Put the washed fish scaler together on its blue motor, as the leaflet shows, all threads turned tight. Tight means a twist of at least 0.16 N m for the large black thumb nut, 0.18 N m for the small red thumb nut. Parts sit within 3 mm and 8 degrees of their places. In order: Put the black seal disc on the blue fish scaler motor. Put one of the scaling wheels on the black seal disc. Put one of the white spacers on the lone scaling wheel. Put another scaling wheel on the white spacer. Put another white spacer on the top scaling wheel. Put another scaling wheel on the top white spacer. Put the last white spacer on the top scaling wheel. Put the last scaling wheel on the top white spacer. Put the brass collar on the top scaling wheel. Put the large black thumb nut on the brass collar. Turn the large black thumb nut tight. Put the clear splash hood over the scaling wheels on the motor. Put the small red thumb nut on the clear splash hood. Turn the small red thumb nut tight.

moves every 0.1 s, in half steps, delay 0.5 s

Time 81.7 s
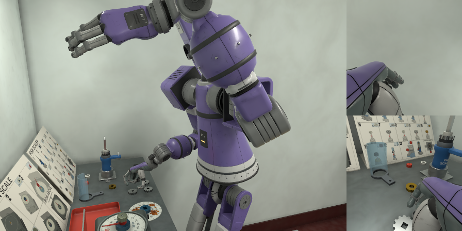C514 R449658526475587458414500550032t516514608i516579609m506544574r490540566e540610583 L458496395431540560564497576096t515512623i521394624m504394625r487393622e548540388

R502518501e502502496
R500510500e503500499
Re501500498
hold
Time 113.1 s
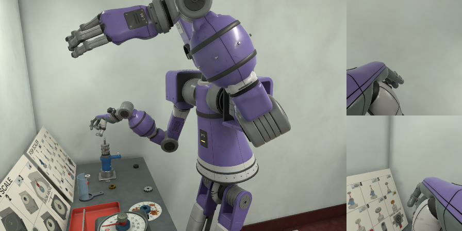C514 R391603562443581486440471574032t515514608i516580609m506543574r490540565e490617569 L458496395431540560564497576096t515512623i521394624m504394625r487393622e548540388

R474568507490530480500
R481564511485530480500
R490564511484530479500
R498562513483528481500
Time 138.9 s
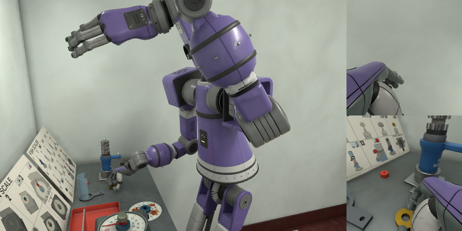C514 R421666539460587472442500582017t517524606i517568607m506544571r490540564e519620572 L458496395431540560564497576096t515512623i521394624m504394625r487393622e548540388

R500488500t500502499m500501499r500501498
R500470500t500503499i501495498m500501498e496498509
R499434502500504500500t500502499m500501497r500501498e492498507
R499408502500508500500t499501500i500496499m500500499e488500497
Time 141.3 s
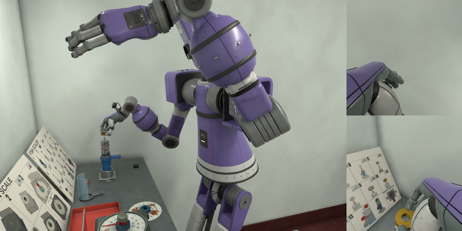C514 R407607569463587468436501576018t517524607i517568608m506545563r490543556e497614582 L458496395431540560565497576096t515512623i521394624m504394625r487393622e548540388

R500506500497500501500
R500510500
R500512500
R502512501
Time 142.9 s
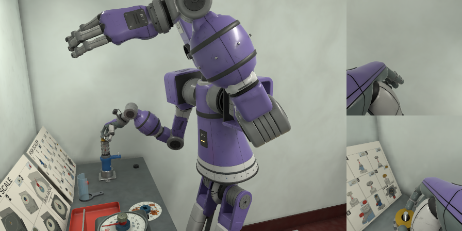C514 R407614569462586467436501577018t517524607i517568608m506545563r490543556e502616581 L458496395431540560565497576096t515512623i521394624m504394625r487393622e548540388

R500502500
hold
R501502498502500501500
hold
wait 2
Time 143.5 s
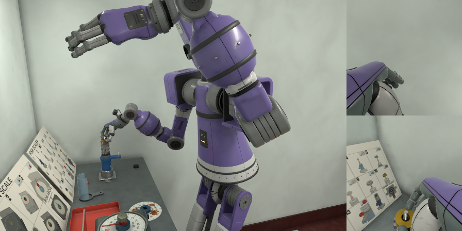C514 R407614569462586467436501577018t517524607i517568608m506545563r490543556e502616581 L458496395431540560564497576096t515512623i521394624m504394625r487393622e548540388

Rt500502499i500497499
R500500500t499500500i500499500
Rt500499500i500501500
R501498503t500498500i500502500
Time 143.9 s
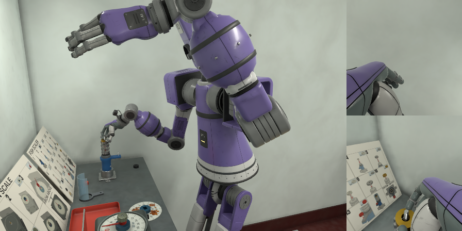C514 R407614568461586468436500577018t517524607i517568608m506545563r490543556e503616581 L458496395431540560564497576096t515512623i521394624m504394625r487393622e548540388

R509498509t500497500i500502500
R523502518t500497500i500503500
R547518536495506506500t499493501i499507500m500499504r500498503
R566536552489512513500t499495500m500498507r500498506e621504494
R571554556488518516500m500498507r500498507e640486505
R568566553490520515500m500500506r500499505e638468518
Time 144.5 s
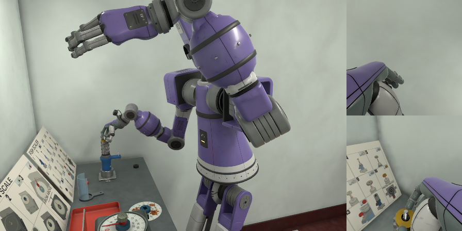C514 R408614569461586468436500577021t517522607i517571608m506545563r490543556e503616581 L458496395431540560564497576096t515512623i521394624m504394625r487393622e548540388

R563574548494522508500m500500505r500499504e615460520
R559578544499522502500e588458520
R552578539503522495500e558462523
R552586539507522486500e534466530
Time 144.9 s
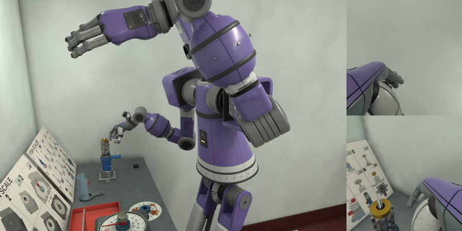C514 R420621579453581466442500581029t516516607i516577608m506543569r490541562e525615581 L458496395431540560565497576096t515512623i521394624m504394625r487393622e548540388

R545584535509518482500e512474530
R542582533507514481500e505480527
R532568526504510487500e502484523
R519550516e501492512
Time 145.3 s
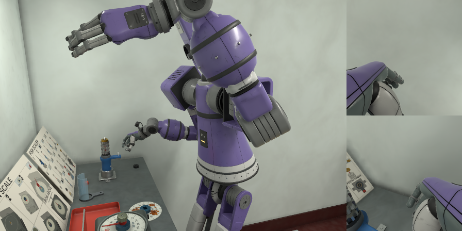C514 R434640590447581475458500591029t516516607i516578608m506543574r490540566e545607586 L458496395431540560565497576096t515512623i521394624m504394625r487393622e548540388

R508526506
hold
hold
R500500500
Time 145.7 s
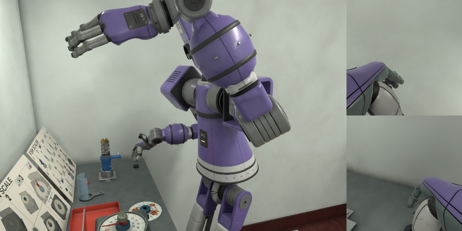C514 R441655596453587483466500594029t516516607i516578608m506543574r490540566e547602592 L458496395431540560564497576096t515512623i521394624m504394625r487393622e548540388

R500502500i500501499
R500516500
R500532500
R500534500
R500528500
R500518500
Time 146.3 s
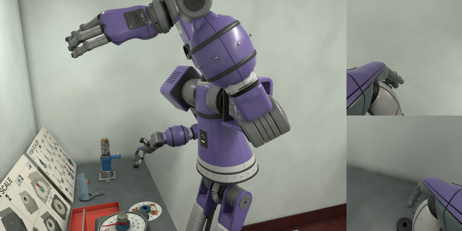C514 R442658597454587483466500594030t516516607i516578608m506543574r490540566e547602592 L458496395431540560564497576096t515512623i521394624m504394625r487393622e548540388

R500510500
hold
R500502500t500499500
hold
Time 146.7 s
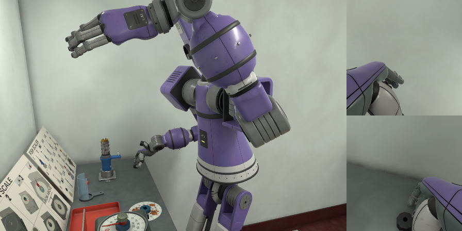C514 R442664597454587483466501594030t516516607i516578607m506543574r490540566e546604589 L458496395431540560564497576096t515512623i521394624m504394625r487393622e548540388

hold
R496502498t500505500i500495501
R495502497
Ri500495500
Rt501503500i501495500
Ri501495500
Ri501495500
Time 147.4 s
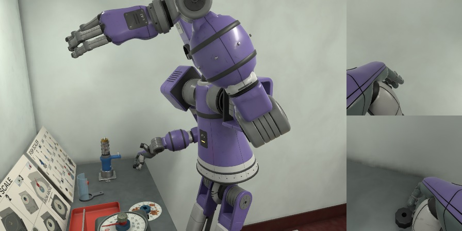C514 R442666597454587483466501594029t516517607i516577607m506543574r490540566e546605589 L458496395431540560565497576096t515512623i521394624m504394625r487393622e548540388

Rt499502500i500495500
Rt499504499i500495500
Ri501495500
Rt500501499i500499499
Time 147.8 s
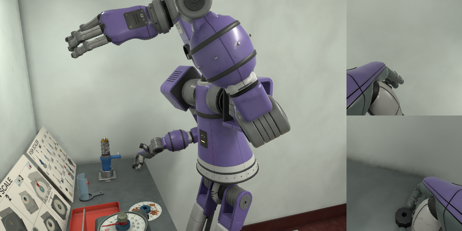C514 R442666597454587483466501594020t517522607i517570607m506543574r490540566e545605589 L458496395431540560564497576096t515512623i521394624m504394625r487393622e548540388

Rt500503499i500497498m500500498r500501498
Rt500502499m500500497r500500497
Rt500501500i500498499m500500497r500500497
R498498499m500500497r500500497
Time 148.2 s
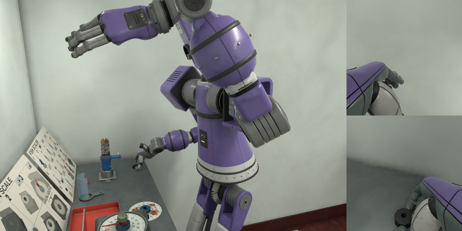C514 R442666597454587483466501594016t517524606i517566608m506543574r490540566e545605589 L458496395431540560564497576096t515512623i521394624m504394625r487393622e548540388

R498488499m500500497
R496470498m500500497r500501498e500488518
R492442494
R485416486500498500500t500502499i501496499r500501499
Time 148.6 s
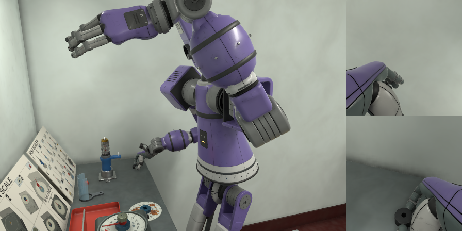C514 R442666597454587483466500594015t517525606i517566608m507543571r490540563e545605589 L458496395431540560564497576096t515512623i521394624m504394625r487393622e548540388

R476404480501496498500m500501499
R469402476502494501500t500503499i501495499r500500499e468490534
R465406472502490501500i501494498m500501498r500501498e458490537
R463410471500486500500t500504498i501493497m500500497r500501497e449490537
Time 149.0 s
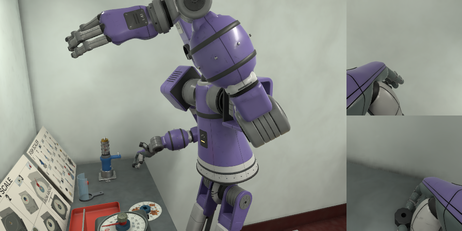C514 R441659596454587483466500594016t517525607i517566607m507543568r490541560e545603592 L458496395431540560565497576096t515512623i521394624m504394625r487393622e548540388

R458408468500480500500t500505498m500500497e440486542
R455414469500476500500i501492497r500501498e436480545
R452414466500470500500t500504498i501493497e431472547
R452422466500466500500t500505498e431468542
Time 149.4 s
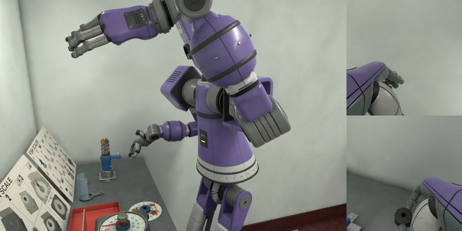C514 R435639591454587482462499593016t517525607i518566608m507544566r490542559e539601598 L458496395431540560564497576096t515512623i521394624m504394625r487393622e548540388

R449426462500464500500t500504498m500501499e425464539
R444432460498464499500
R437448452498470499500t500503498i501494498
R435472451498478499500t500502498i501495498m500500501
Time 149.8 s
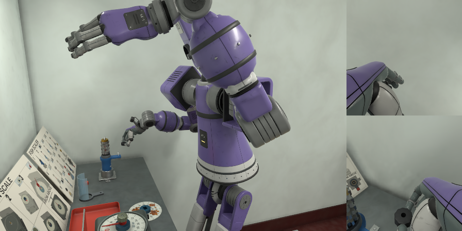C514 R427622585457587476449499586015t517525607i517566608m507544563r490543556e526597607 L458496395431540560565497576096t515512623i521394624m504394625r487393622e548540388

R453500464500486500500i501496498m500499502r500499501
R477516482i501495498m500499503r500499502
R494516495t500503499i501494498m500499501
Rt500501499i501495498m500500501
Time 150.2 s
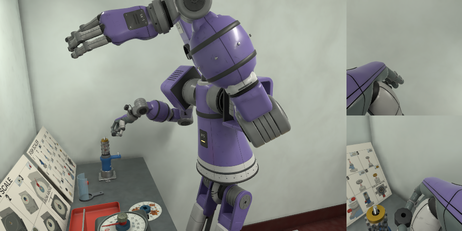C514 R416607576465587465429500570016t517525607i517566608m507545562r490543556e508590614 L458496395431540560564497576096t515512623i521394624m504394625r487393622e548540388

Rm500500501
Rr500499501
Rm500500501
R502504501
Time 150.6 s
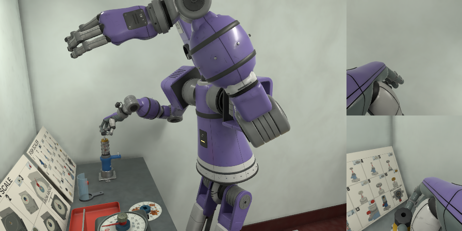C514 R408607569469587462423500564015t518525607i517567608m506544565r490542558e501588614 L458496395431540560564497576096t515512623i521394624m504394625r487393622e548540388

R502506501
R502508501e504498502
R500510500e504498502
R500510500e504502500
